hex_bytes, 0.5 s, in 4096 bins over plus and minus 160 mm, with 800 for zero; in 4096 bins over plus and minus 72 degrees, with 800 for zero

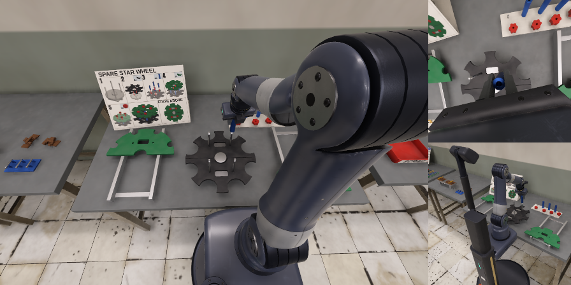R 77 511 471, -6 94 32, 98 0 19, 21. Base. Head -3 54. Camera 734, 0 81 58, 100 0 0

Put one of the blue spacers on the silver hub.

7AD8068E6800800800FD9800800800800800
